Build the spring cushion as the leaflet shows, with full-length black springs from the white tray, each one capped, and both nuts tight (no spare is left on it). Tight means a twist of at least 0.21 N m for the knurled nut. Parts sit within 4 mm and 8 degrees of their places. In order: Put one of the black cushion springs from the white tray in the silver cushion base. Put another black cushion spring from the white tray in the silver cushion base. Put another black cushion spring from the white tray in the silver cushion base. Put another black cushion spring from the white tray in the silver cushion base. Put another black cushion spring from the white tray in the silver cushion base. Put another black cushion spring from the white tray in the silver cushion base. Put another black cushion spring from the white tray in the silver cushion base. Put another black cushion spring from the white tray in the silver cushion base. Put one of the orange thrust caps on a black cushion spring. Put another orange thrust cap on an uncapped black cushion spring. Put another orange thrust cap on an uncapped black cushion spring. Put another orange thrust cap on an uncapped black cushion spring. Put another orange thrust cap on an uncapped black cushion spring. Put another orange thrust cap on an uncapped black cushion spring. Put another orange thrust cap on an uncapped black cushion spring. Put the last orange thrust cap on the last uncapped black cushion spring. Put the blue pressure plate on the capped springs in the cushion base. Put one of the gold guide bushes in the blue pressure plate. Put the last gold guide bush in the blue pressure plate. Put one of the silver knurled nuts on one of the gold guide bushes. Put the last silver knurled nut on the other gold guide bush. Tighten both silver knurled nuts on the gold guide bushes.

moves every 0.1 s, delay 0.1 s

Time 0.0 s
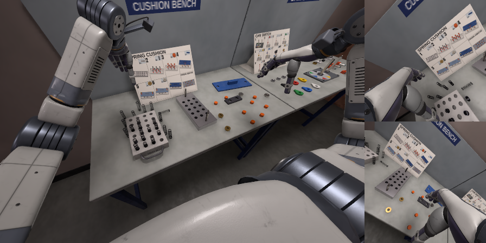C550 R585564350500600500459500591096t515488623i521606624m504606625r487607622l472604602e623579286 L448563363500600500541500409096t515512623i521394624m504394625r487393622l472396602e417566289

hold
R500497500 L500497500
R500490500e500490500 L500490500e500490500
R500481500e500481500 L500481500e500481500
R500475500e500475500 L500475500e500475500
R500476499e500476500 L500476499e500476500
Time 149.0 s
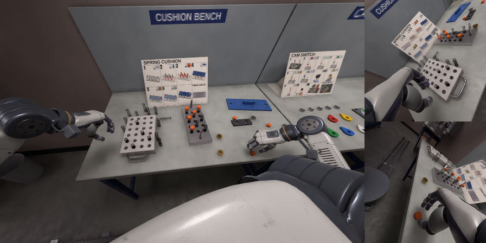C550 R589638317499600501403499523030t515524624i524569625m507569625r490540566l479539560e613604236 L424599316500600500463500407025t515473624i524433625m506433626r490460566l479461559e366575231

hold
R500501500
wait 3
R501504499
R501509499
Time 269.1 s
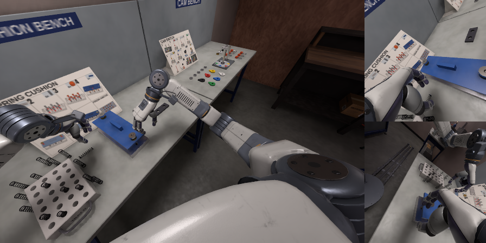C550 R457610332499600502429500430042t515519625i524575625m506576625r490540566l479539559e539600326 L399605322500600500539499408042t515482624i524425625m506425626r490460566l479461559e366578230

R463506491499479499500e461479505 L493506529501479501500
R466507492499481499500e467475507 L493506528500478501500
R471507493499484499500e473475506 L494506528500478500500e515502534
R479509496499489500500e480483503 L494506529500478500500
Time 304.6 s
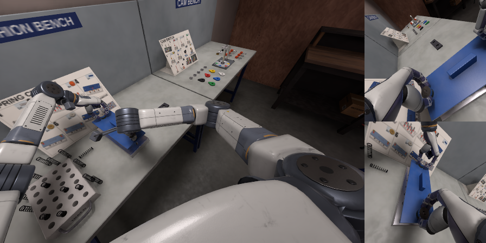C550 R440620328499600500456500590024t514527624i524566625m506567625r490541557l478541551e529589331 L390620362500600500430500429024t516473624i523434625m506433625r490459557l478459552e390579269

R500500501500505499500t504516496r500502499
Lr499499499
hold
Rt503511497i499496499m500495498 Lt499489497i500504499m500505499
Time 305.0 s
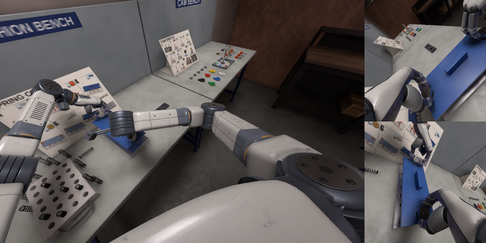C550 R440620328500600500460500592024t515527624i524566625m506567625r490543556l478541551e528589331 L390620362500600500427500431024t515473624i523434625m506433625r490458556l478459551e391579270

Rt500503500i500499500m500499500r500499500 Lt500497500i500501500m500501500r501500500
R500500501500499500500t500498500i500502500m500502500 Lt500502500i500498500m500499500
R501500500t500497500i500504500m500504500 L500500501500500500500t500503500i500496500m500496500
R501500500500494500500t500496500i500505500m500505500 L500500501500494500500t500504500i500495500m500495500
R501500500500477499500i500503500m500503500 L500501501500477500500i500497500m500497500
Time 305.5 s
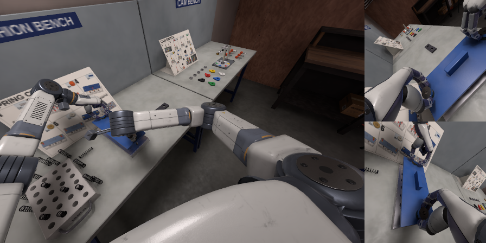C550 R440620328500600500458500591032t514523624i524570625m506571625r490542556l478541551e529589331 L390620362500600500429500430032t516477624i524430625m507429625r491458556l478459551e391579270

R500500500500459499500i500502500m500502500r500499502l500499501 L501501500500460500500e484529469
R501500500500447500500t501499500r500499503l500499503 L502501499500448500500i500499500r500502502l500501501e495539471
R501500500499443501500r500499507l501497504 L502499499500443500500t499501500m500499500r499501504l501503503e508540481
R501500500499443501500i499501500l501499505e530480510 L501499500500443500500i500498500l500502505
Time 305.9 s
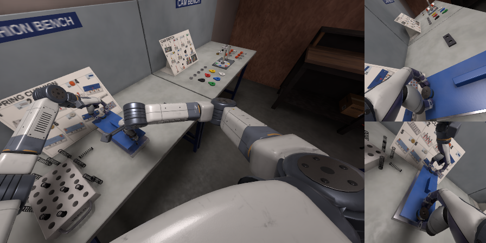C550 R441621328501600500414501551036t515521624i524572625m506572625r490541560l478540554e542585335 L390620362500600500480500402035t516479625i524429625m507428625r491459558l478460553e389592260

R500500501499444501500 L500500501500444500500r499501506
R499499501499447501500t500506500i500496500m500496500r500500504l500500504e507478508 L499500501500446500500t500494500i500504500m500505500r500501506l500500505
R499499501499449501500i500496500 L499501500500448500500i500504500m500505500
R500499501499448501500i500496500m500496500 L500501500500448501500t500494500i500504500m500505500
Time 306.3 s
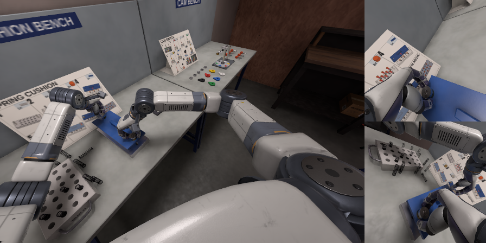C550 R441620328501600500401501483029t515525625i524569625m506570625r490541566l479539559e545578337 L390620362501600501550500413029t515475625i524431625m507431625r490460565l478461559e394597262

R500499500499446501500t500503500i500496500m500496500 L501501501499447501500i500504500m500504500
R500499500499444501500i500501500m500499500 L501500501499444501500t501497499i500501500m500501500
R500500500500472501500t500508498i499497500m500496499r500500498l500500499 L501500500499472501500t501490497i500502499m499504498r500500499l501500499
R500500500500513500500t501515496i499494499m500494498r500500497l501500497e510496502 L501500500499513501500t502483495i499504499m499507497r500500497l501500497
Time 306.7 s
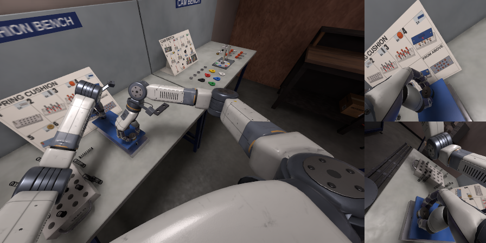C550 R440620328500600500430500429027t516526625i524569625m506568625r490541566l479539559e535578336 L390620362500600501591500458026t514474624i524433625m506431626r490460565l479461559e404595271

R500500499501544500500t501517495i499492498m500493497 L500500499499544500500t503483495i499506498m500509496
R500499499500551500500t501517495i499491498m500491497r500500497l501501497 L500500499499551500500i499506499r500500497l501500497
R499500499500549501500r500500497l501500497e523488505 L500500500499549500500t500484496r500500497l501499498
R499500500500548501500l500500498 L500500501500549500500l501499498
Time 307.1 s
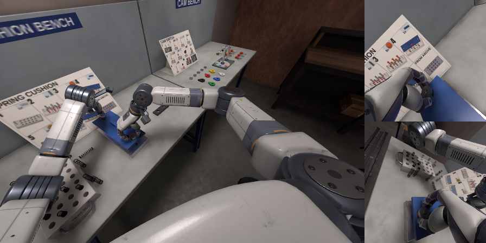C550 R441621328501600500402501479024t515528624i524567625m507567625r491541562l479539555e545576338 L390620362499600500553500415024t517472624i523433625m506433625r490460562l479461555e395598263

R500500500500548500500t502517495r499500497l500500498 L500500500500549499500m500508498r500500497l500500498
R500500500500550500500 L500500500500551499500
R500500500500554500500r500501497l500501498 L500500501500553499500r500499497l500500498e489481503
R500500501500557500500 L500500501500556499500
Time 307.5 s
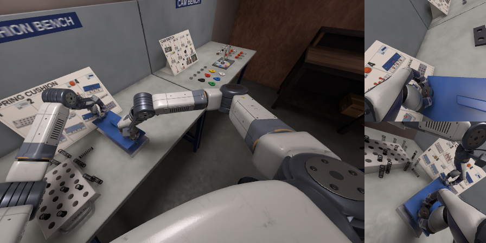C550 R441620328500600500410500543024t515528624i524568625m507568625r490541559l479540553e544576338 L390620362500600499490499401024t516472624i523434625m506433625r490460559l479461553e390593260

R499500501500555500500 L500500501500554499500
R500500501500553500500r500501498l500501499 L500500501500553499500t499484495r500499499l500499499
R500499501501541500500 L501500501501540500500
L501500501501522500500
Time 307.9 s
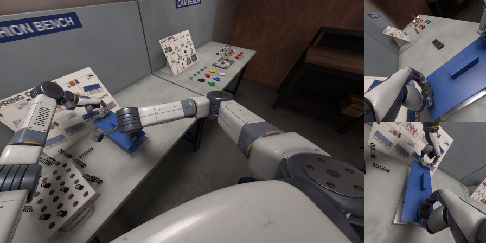C550 R440620328499600500454500589024t515528624i524567625m507567625r490542556l478541551e531581335 L390620362500600500432500427024t516473624i523434625m506433625r490459557l479460552e393582270

R500499501500507499500t502516496i499493498m499492497r499501499l500501499 Lr499499499l500499499
hold
Rt502515496m499493498
hold
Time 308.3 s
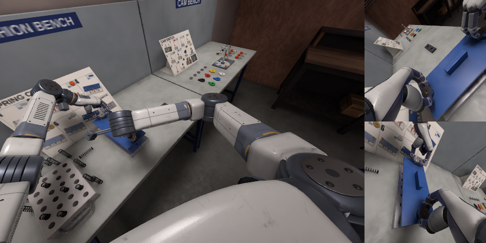C550 R440620328500600500460500592024t515528624i524567625m506567625r490543556l478542551e529581334 L390620362500600501427501432024t516473624i523434625m506433625r490458556l478459551e393581271

Ri499494498m500494498
R501500501 L500500500500500500500
hold
hold
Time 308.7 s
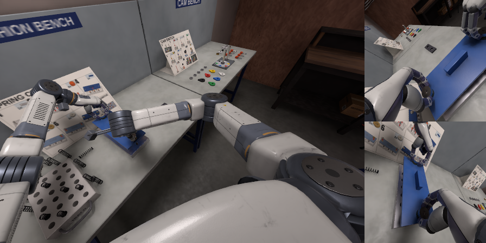C550 R440620328500600500460500592024t515528624i524567625m506567625r490543556l478542551e529581334 L390620362501600501427501432024t516473624i523434625m506433625r490458556l478459551e393581271

L501500501t498484495r500499500
L500500500500500500500
hold
hold
hold
